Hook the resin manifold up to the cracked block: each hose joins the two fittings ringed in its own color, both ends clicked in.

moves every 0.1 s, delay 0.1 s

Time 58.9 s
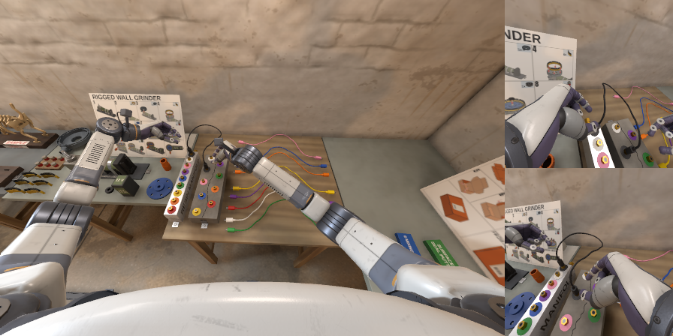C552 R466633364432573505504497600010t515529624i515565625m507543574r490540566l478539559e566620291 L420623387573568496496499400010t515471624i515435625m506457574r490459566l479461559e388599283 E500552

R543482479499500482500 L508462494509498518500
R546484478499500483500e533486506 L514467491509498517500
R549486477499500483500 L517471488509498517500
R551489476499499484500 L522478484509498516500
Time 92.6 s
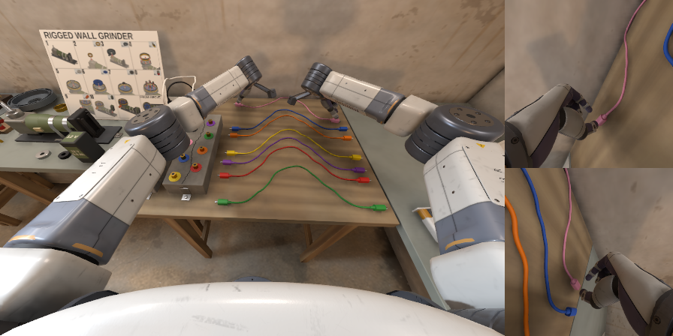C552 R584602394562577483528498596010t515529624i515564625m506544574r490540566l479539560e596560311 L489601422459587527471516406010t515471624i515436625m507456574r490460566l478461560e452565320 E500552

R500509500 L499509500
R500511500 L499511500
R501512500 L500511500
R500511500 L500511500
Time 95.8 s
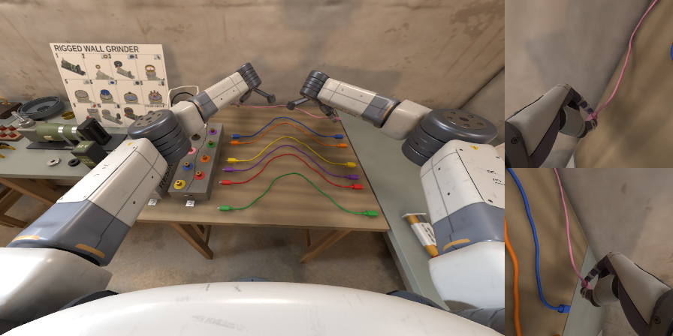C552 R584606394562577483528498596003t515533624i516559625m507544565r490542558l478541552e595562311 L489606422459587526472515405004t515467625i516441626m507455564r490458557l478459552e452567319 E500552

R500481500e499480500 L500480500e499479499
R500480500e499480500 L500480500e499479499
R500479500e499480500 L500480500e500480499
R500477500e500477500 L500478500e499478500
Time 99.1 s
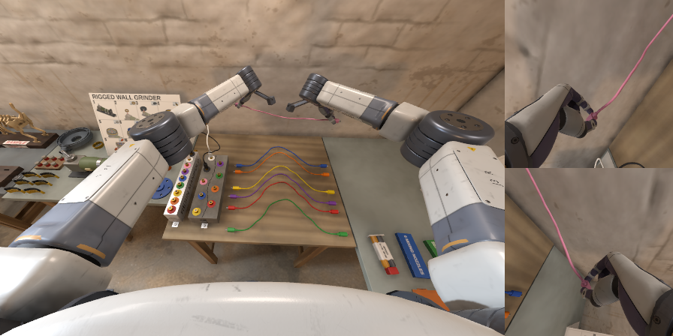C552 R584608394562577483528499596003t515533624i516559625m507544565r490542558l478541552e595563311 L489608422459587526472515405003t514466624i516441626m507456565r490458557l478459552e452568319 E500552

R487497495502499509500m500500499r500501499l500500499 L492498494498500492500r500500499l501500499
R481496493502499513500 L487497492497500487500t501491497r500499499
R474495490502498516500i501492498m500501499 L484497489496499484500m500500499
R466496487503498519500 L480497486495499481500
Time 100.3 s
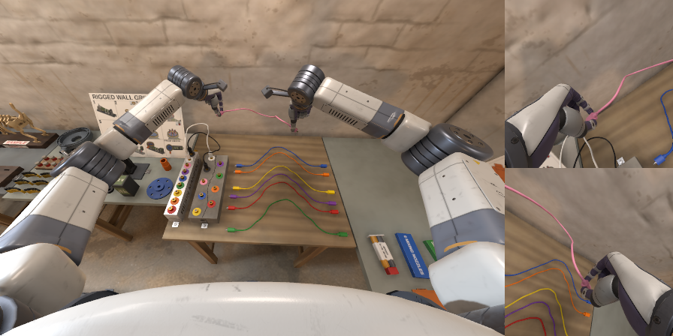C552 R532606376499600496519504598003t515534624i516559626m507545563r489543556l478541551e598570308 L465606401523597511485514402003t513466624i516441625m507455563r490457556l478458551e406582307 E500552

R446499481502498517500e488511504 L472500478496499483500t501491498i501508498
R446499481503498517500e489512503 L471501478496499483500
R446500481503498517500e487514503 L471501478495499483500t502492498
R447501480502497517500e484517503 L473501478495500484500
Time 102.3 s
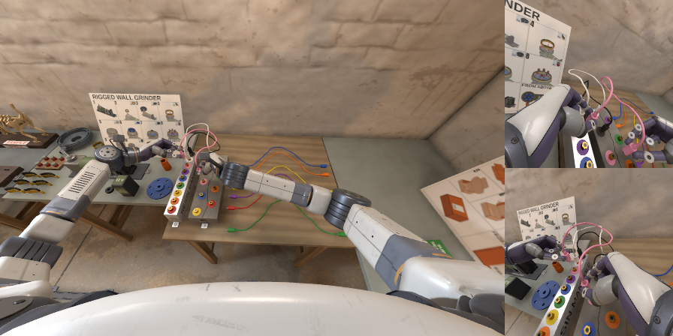C552 R451638349424565503504501600002t515534624i516559626m507545562r489543556l478541551e565614297 L427633368588547497496500400003t514466625i516441626m506455562r490457556l478458551e382606264 E500552

R500514500e499505495 L500512500t500491497
R500508501e500503497 L500506499
Re500501499 L501503500
hold
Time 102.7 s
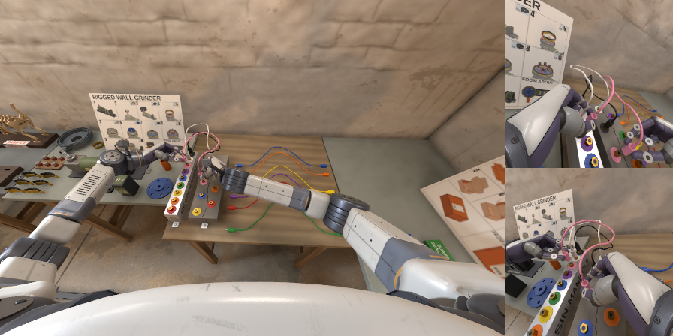C552 R451642349424565503504501600003t515534624i516559626m507545562r489543556l478542550e565616295 L427637368588547497496500400003t513466624i516441626m506455562r490457556l478458551e383607264 E500552

R501500500
hold
hold
R500503500504500500500 L499503500499500495500
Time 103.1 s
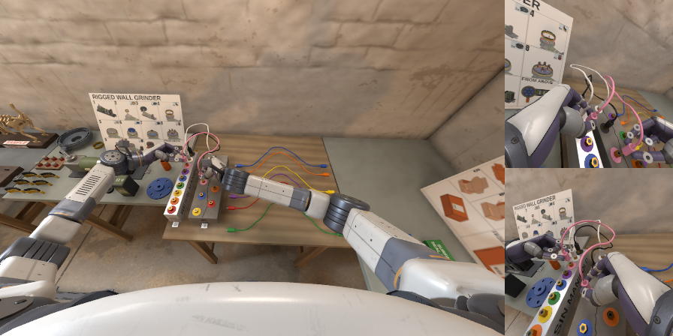C552 R451642349424565503505501600003t515534624i516559626m507545562r489543556l478542550e565615296 L427637368588547497496500400003t513466624i516441626m506455562r490457556l478458551e383607264 E500552

R499506500507500499500t500508498i501490497l500500501 L498506501498501492500t502491497i502510496
R499507500 L499507501498501493500
R499504500t500509497 L500504501
R500505500501500500500 L500505500
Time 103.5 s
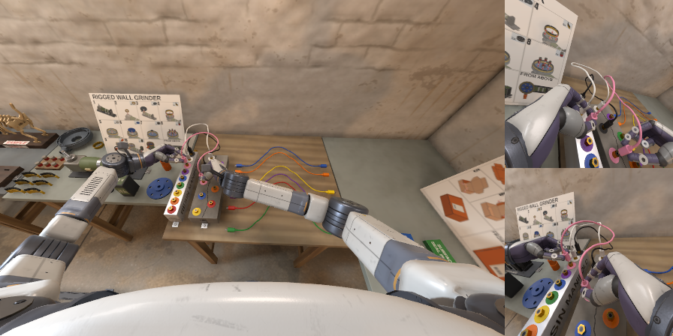C552 R451644349424565507505495600003t515533624i516559626m507545562r489543556l478542551e565618293 L427639368592540495495499400003t513467624i516442625m506455562r490457556l478458551e386609266 E500552

R500505500 L500505499
R501505500 L500505500
R501504500 L500504500
Rt501511497i502488496
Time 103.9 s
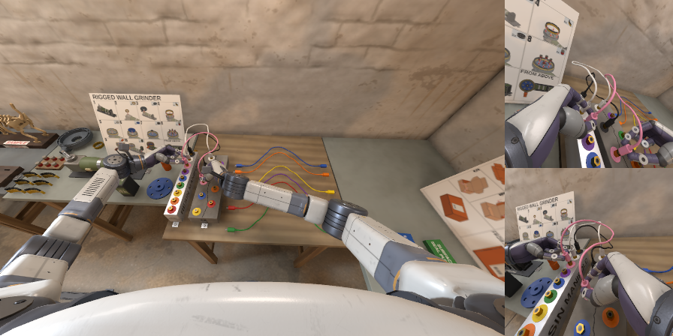C552 R451645350424565508504494600003t515534624i516559626m507545562r489543556l478542551e564618293 L427640369592540495495499400003t514467624i516442625m506455562r490457556l478458551e386610266 E500552

Rt501513496i503486495 Lt501487497i501510497
Rt501515495i503484494 Lt501485496i501513496
Rt501517494i503482493 Lt502483495i502515495
Rt501519493i503480492 Lt502482494i503518493
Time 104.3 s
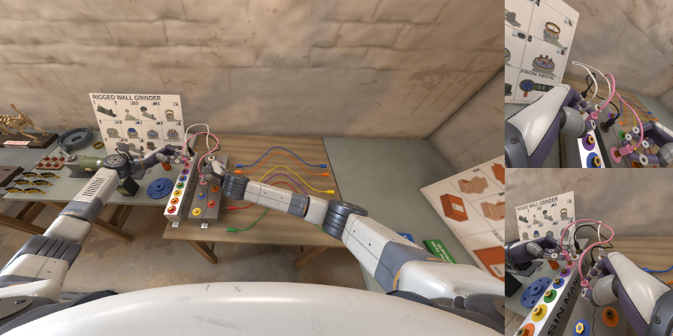C552 R451645350424565508504494600002t516534624i517559626m507545562r489543556l478542551e564619293 L427640369592540495495499400002t514466624i516441625m506455562r490457556l478458551e386610266 E500552

Rt501520493 Lt502480493i504520492
R500504501499499500500t502525490i503475488 L500504500499499500500t503474489i505525488
R500506501500497500500t502526489i501474487 L500506499499497500500t503473488i505526487
R500509502500494500500 L500508499500494500500t503472488i503527487
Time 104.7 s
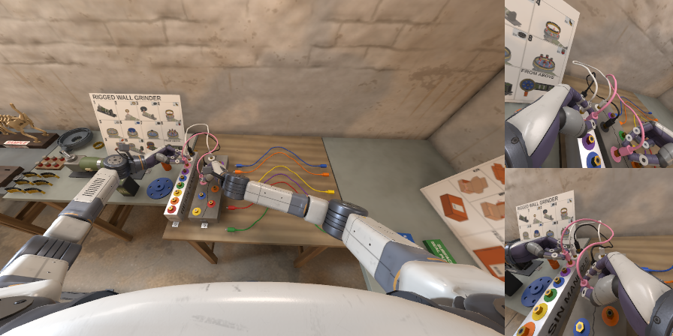C552 R451646350424564506502494600002t516535624i518558625m507545562r489543556l478542551e565618293 L427641369592540498498499400002t514465624i516442625m506455562r490457556l478458551e386610266 E500552

R500511503500491499500e507487511 L500509499500491500500
R501511503499491499500 L500510499499491500500
L500510499499494501500
R500510501499501499500 L501510501499500501500
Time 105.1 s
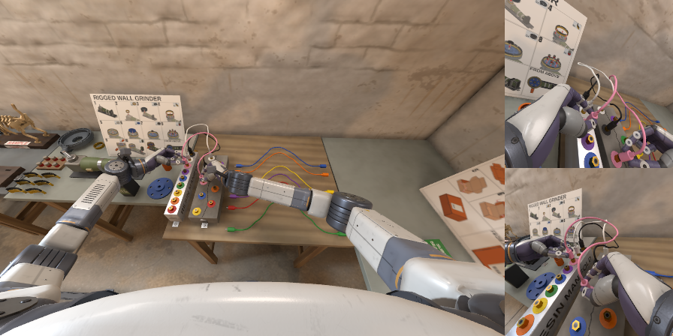C551 R451647350423564499493493599001t516535624i518558626m507545562r489543556l478542551e567614298 L426642369592540507508499400002t516465624i517442625m506455562r490457556l478458551e385612262 E500552

R500510500499507499500 L501510502499507501500
R500510500499510499500 L501509503499511500500
R500510500499509499500 L501509502499509501500
R499509501499506499500 L502508501499506501500
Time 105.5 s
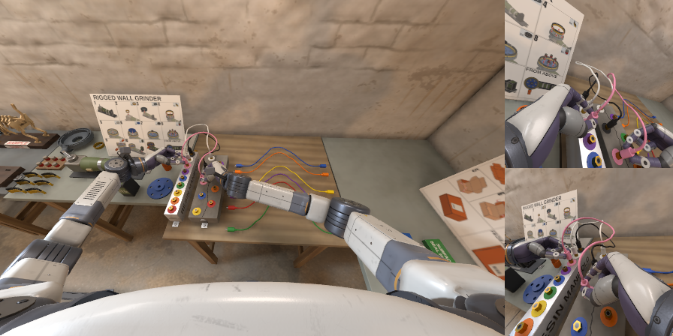C551 R451647350423564507503493600001t516535623i518558626m507545562r489543556l478542551e565619293 L426642369592540497497499400002t516465624i517442625m506455562r490457556l478458551e387611266 E500552

R500509501
hold
hold
Lt500472488
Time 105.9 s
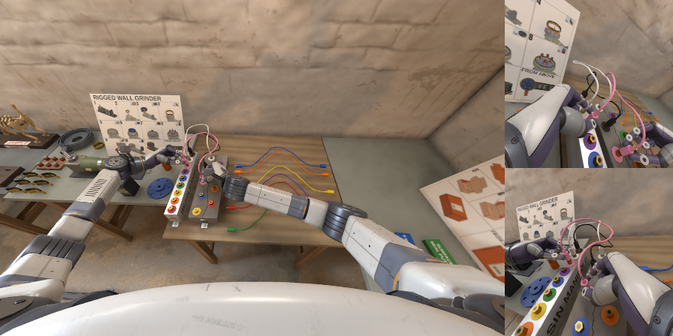C551 R451647350423564508504493600001t516535623i518558626m507545562r489543556l478542551e564620292 L426642369592540496496499400002t516465624i517442625m506455562r490457556l478458551e387611268 E500552

R500508501 L501507500
R499505501 L501504500
R499503501t501513496i501486495 L500503500t500486495i502514495
R499502501t501500500i500499500 L500502500t501500500i500501500
R500501501499500499500t500498500i500502500 L500502500t501502500i500498500
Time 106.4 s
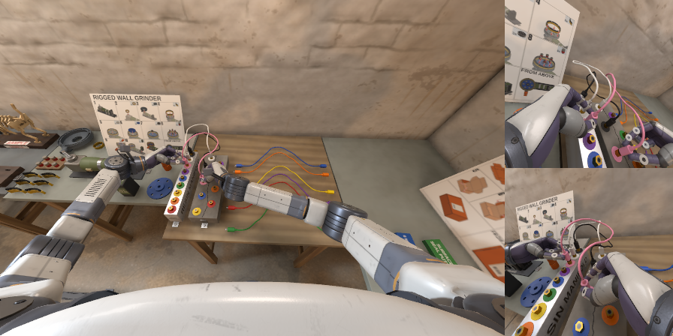C552 R451647349424564508505493600003t516534624i517559626m507545562r489543556l478542551e564619292 L426641369592540495495499400003t515466624i517441626m506455562r490457556l478458551e387611267 E500552

R500501501t500497500i500503500 L500501500t501503500i499497500
R500499501 L500499500500500501500
R499496500 L501495500500500504500
R499492500 L502491500501500508500t500501500m500500502r500501501l500501501
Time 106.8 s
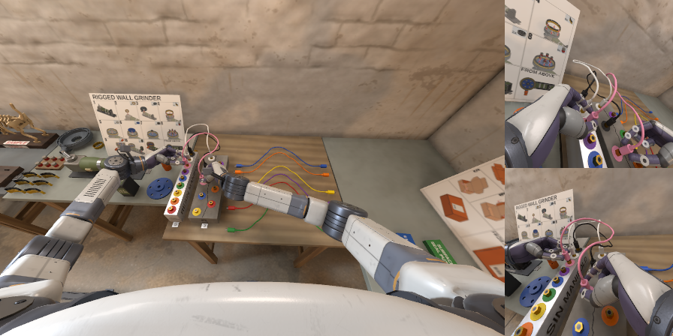C552 R451647349424565507505494600007t516531624i517562626m507545562r489543556l478542551e564619292 L427641368591541495495498400007t516469624i517439626m506455562r490457556l478458551e386610266 E500552

R499489499 L503488500501500511500t499501500i499499500r500501502
R499489500i499501500m500499504r500498502l501498502 L503489499501500511500m500500505r500502506l501502505
R499493500m500499505r500498504l501498503 L502492500500500507500i499499500m500503506r500501504l500501504
R499497501t499500501m500500506r500499503l501498505e501496504 L501496500500500504500m500501508r500503505l501502506
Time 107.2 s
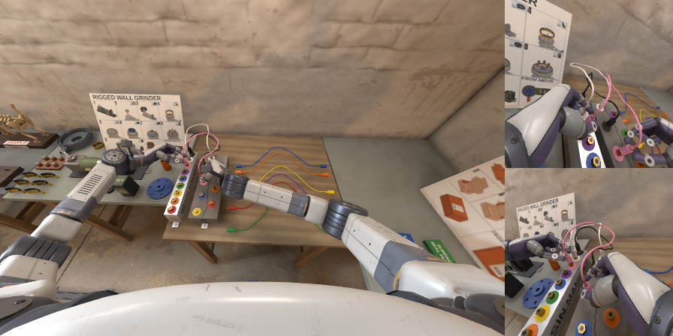C552 R451643349424565507505494600007t516531624i517563626m507544564r490542557l478541552e564618293 L428638368585553496496499400008t515470624i516437626m506456566r490459559l479460554e382605265 E500552

R500499500t499499501i499500500m500501504r500499506 Lr500502503
Rm500501504 Lr500501503l501501504
Rr500499505l500500502 Lm500500502r500500502l500500502
Rr500500502l500500502 Lm500500502
